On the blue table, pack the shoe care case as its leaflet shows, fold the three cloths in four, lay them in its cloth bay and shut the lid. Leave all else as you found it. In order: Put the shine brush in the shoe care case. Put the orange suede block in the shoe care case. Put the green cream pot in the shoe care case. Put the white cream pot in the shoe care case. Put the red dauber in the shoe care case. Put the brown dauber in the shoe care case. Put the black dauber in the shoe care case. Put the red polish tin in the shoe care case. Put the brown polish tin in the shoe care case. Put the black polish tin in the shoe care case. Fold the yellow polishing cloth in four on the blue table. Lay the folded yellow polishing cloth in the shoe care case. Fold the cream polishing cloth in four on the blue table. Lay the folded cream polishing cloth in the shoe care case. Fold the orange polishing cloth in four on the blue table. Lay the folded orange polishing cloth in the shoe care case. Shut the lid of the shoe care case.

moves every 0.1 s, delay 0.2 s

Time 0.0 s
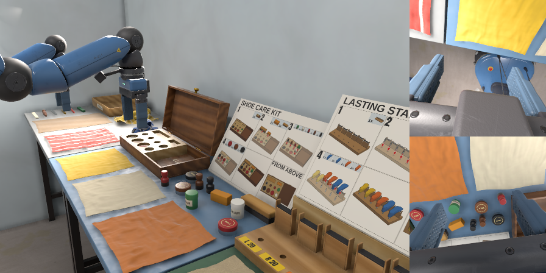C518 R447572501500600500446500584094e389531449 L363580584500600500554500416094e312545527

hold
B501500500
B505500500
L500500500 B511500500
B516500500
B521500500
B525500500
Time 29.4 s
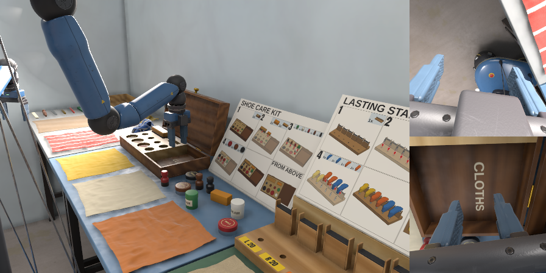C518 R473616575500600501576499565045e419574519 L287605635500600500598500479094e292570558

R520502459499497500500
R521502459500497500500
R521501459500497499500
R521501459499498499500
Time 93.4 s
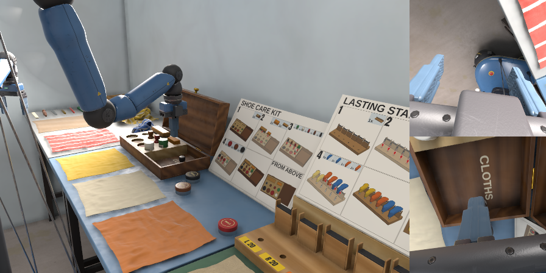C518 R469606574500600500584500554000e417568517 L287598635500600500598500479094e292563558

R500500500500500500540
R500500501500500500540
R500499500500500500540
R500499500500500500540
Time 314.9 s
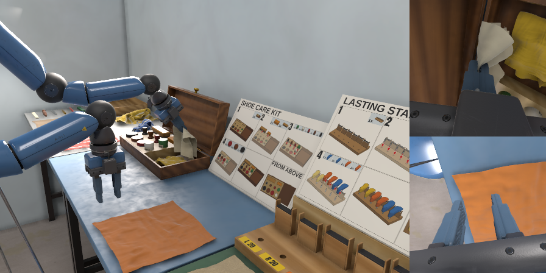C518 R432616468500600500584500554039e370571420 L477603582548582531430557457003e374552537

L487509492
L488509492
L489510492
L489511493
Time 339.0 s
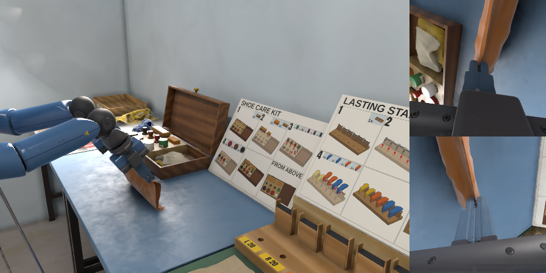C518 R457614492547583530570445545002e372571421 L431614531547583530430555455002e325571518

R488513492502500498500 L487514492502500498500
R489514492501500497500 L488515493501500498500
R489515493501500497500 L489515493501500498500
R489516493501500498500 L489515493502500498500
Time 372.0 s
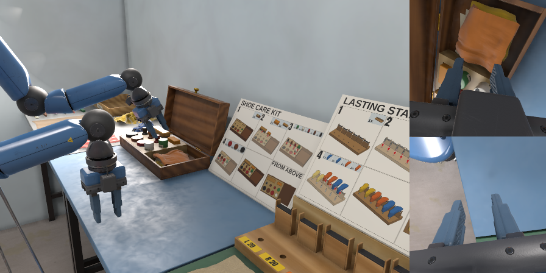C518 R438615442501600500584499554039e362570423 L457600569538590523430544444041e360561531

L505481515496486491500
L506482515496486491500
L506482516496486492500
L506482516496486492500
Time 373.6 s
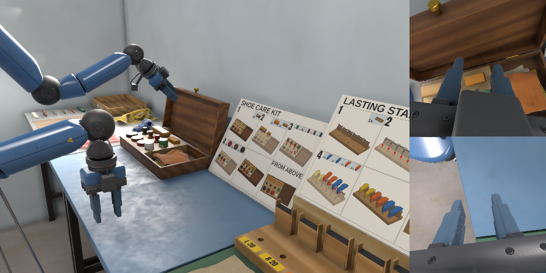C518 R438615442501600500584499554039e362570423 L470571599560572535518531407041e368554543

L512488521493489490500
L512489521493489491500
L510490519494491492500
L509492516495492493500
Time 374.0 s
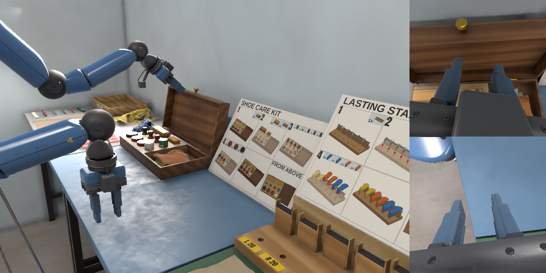C518 R438615442501600500584499554039e362570423 L475566609564566539538516409044e371550548

L507494513496493494500
L506495510497495496500
L503498505
L501498502500499499500
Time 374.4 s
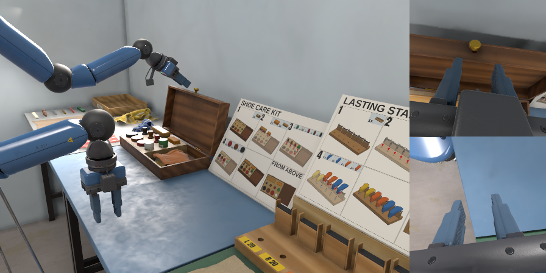C518 R438615442501600500584499554039e362570423 L479562616566563542551504414044e375546551

hold
hold
L503503502
L508507506500501500497
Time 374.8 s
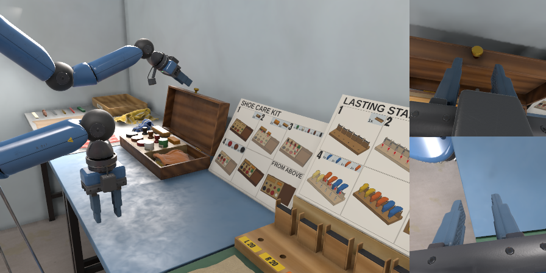C518 R438615442501600500584499554039e362570423 L480562618566562543553502415044e376545552

L512509508
L513510509
L513510509499500499500
L513510509
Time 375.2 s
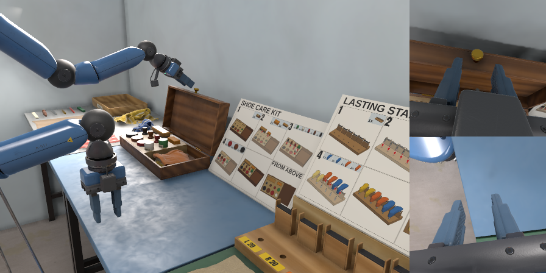C518 R438615442501600500584499554039e362570423 L483564620566562542552502415044e378542554

L511509508500501499500
L509507506
L508505505
L507504504
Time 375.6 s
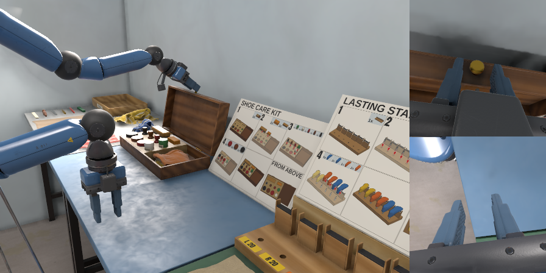C518 R438615442501600500584499554039e362570423 L489569624567562541552500415041e382536557

L503503502
hold
hold
L500499500
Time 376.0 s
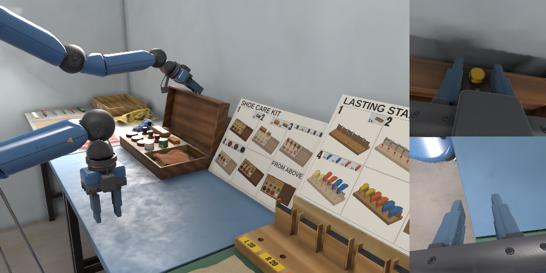C518 R438615442501600500584499554039e362570423 L492571626567561541552500414041e385531559

hold
hold
L500500500500500500460
hold
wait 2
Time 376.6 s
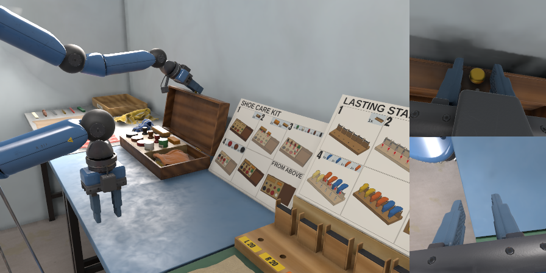C518 R438615442501600500584499554039e362570423 L492571626567561541552500414041e385531559

hold
hold
hold
hold
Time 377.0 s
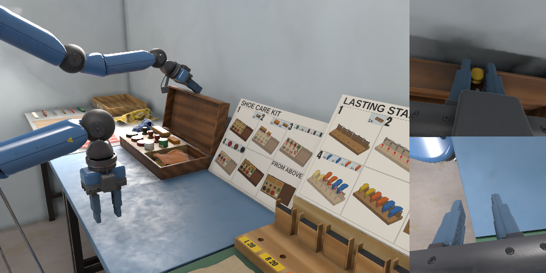C518 R438615442501600500584499554039e362570423 L492571626568561541552500414022e385531559

L495498498
L491497495500500499500
L487496493
L485495491
L484496491501500499500
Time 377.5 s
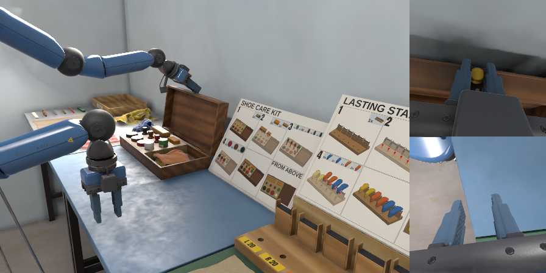C518 R438615442500600500584499554039e362570423 L490570625568561541552500414021e383534558

L485496491
L484497491
L485498491500500499500
L484498491
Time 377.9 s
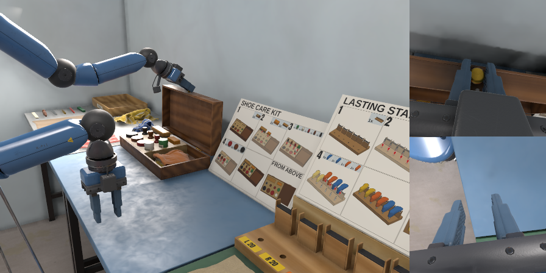C518 R438615442500600500584499554039e362570423 L484569621569559542552500414021e376543554

L484499491501500499500
L484499491
L484500491
L485500492500500499500
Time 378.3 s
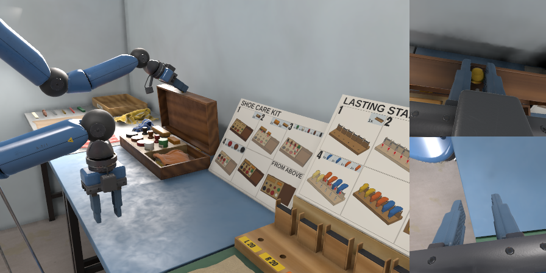C518 R438615442500600500584499554039e362570423 L477568617570558542551500414021e370550550

L486500492
L487501493501500499500
L489501494
L490501495
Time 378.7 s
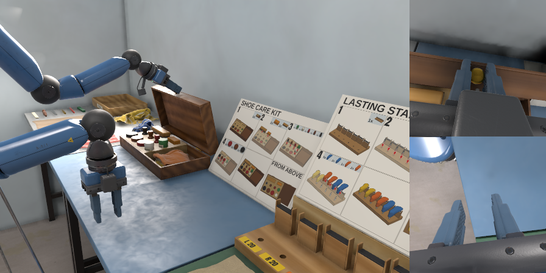C518 R438615442500600500584499554039e362570423 L471569613570557542551500414021e364556546

L492500496
hold
hold
hold
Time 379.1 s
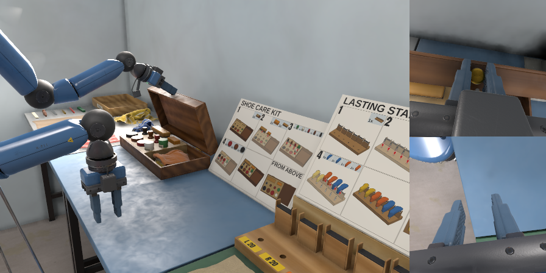C518 R438615442500600500584499554039e362570423 L467570610571556542551500414021e360558544

L494500497501499499500
L489502494
L485504491501500499500
L483505490
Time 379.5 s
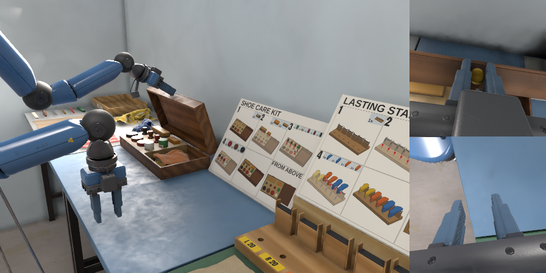C518 R438615442500600500584499554039e362570423 L465570609571556543552500414021e359559543

L482506489500500499500
L482507490
L483508490501500499500
L483508490501500498500
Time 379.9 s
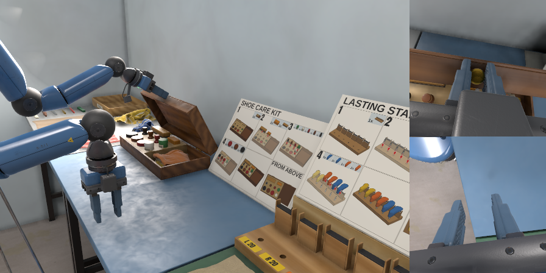C518 R438615442500600500584499554039e362570423 L458573605572554543552500414021e352564538

L483509490
L483510490501500499500
L483511490
L484512490501500499500
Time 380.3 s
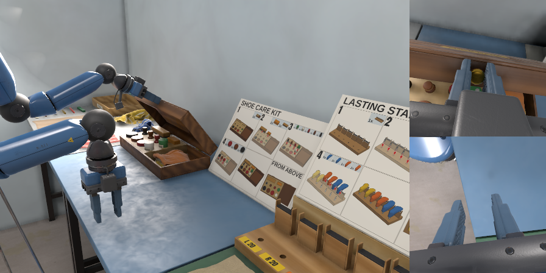C518 R438615442500600500584499554039e362570423 L451577600573552544551500414021e344567533

L485512491
L485513491501500499500
L485514492
L486515492500500499500
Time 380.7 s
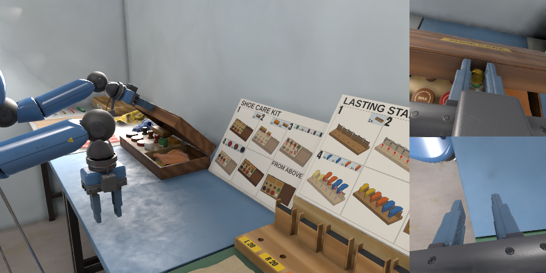C518 R438615442500600500584499554039e362570423 L444583596574550544551500414021e336570528

L486515492501499499500
L486516492501499499500
L487516493501500498500
L488517493
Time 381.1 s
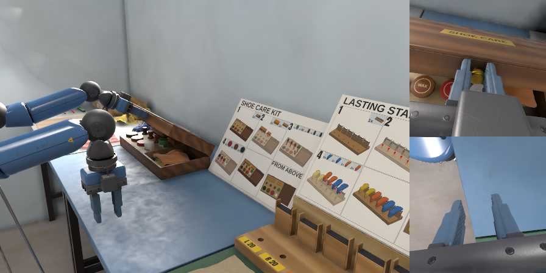C518 R438615442500600500584499554039e362570423 L439590593575549546552500415022e329571523

L488518493
L489518494501500499500
L490518494
L491517495501500499500
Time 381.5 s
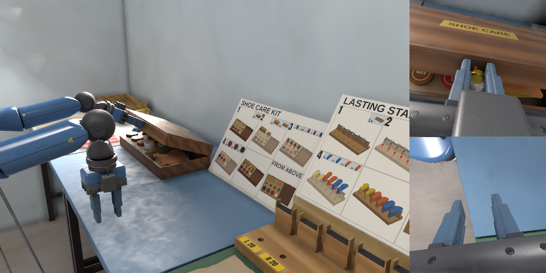C518 R438615442500600500584499554039e362570423 L434599590576547546552500414021e323571520

L492516496500500499500
L493514496500500499500
L494511497
L495509497
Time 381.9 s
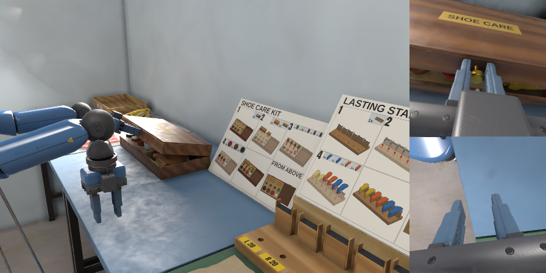C518 R438615442500600500584499554039e362570423 L431606589577545546551500414021e320571518

L496505498
L497501499500500500500
hold
hold
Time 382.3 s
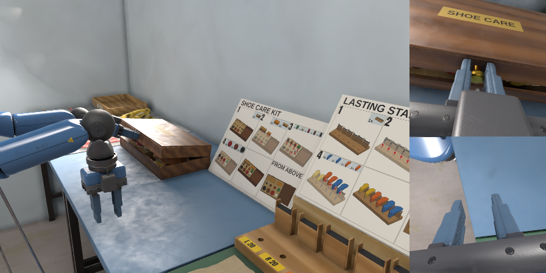C518 R438615442500600500584499554039e362570423 L430610588577544546552500414021e319571517

L497500499
L497503499
L497505498
L497504498
L497504499500500500500
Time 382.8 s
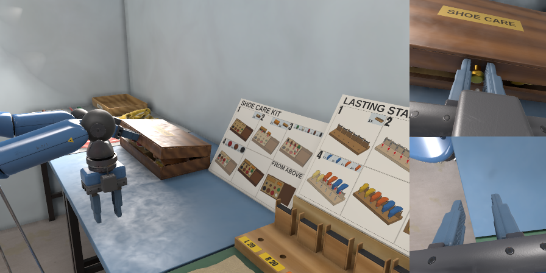C518 R438615442500600500584499554039e362570423 L430611588577544546551500414021e319571517

L497505498500500500500
L497506498
L497506498
L497506499
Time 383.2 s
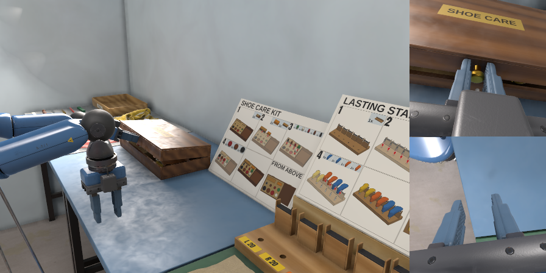C518 R438615442500600500584499554039e362570423 L430613588577543547552500414021e319571517

L497506499
L497506499500500500500
L498506499
L498506499
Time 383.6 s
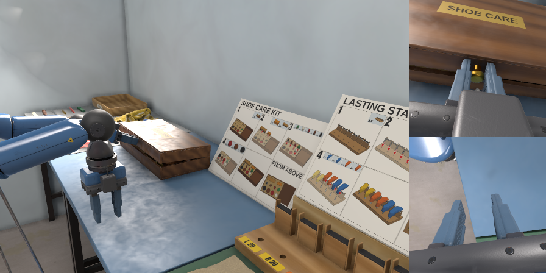C518 R438615442501600500584499554039e362570423 L429615587577542547552500414022e319571517

L498506499
L498506499
L498506499
L498507499
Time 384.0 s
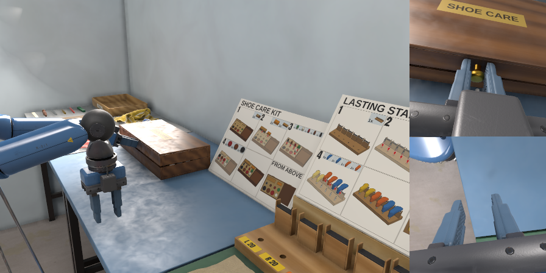C518 R438615442501600500584499554039e362570423 L429617587578541547552500415022e319571517

L498507499
L498508499499500501500
L498510499
L500500500500500501500
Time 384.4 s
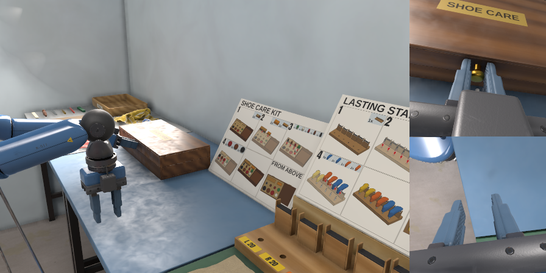C518 R438615442501600500584499554039e362570423 L429619587578541547552500414021e319571517

L500501500499500502500
L500500500499500501500
hold
hold
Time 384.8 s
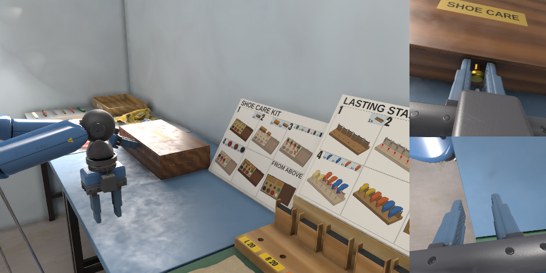C518 R438615442500600500584499554039e362570423 L429619587578541547552501415021e319571517

hold
L499500500499500500526
hold
hold
